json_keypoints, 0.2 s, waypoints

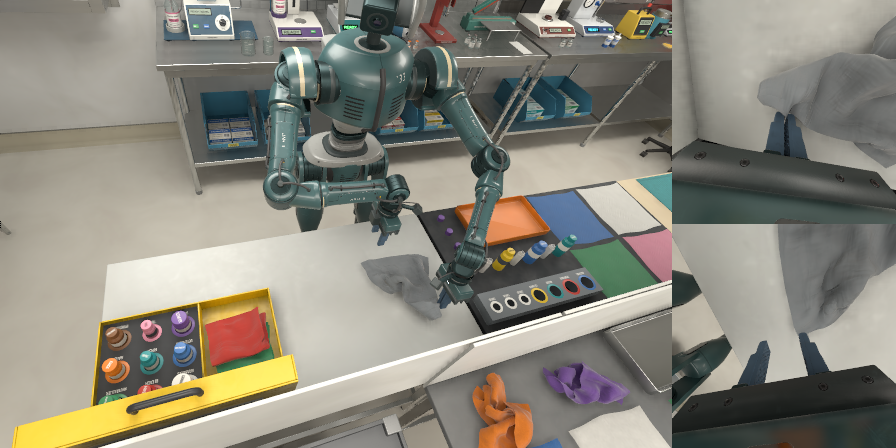R 373 -9 118, 0 -1 -100, 100 0 0, 42. L 602 132 47, 16 -6 -99, -99 2 -16, 3. Base. Camera 931 -417 961, -57 27 -77, 27 95 13
{"right": {"points": [373.4, -8.5, 237.7, 342.0, -9.1, 117.8, 403.7, -9.3, 117.6]}, "left": {"points": [582.9, 138.9, 164.8, 590.7, 131.8, 44.7, 613.5, 131.3, 48.4]}, "base": [0.0, 0.0, 0.000]}

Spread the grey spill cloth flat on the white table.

{"right": {"points": [381.5, -22.1, 240.7, 350.2, -22.8, 120.8, 411.8, -23.0, 120.6]}, "left": {"points": [589.8, 131.9, 147.7, 600.4, 132.0, 27.6, 623.4, 131.5, 31.9]}, "base": [0.0, -0.2, 0.000]}
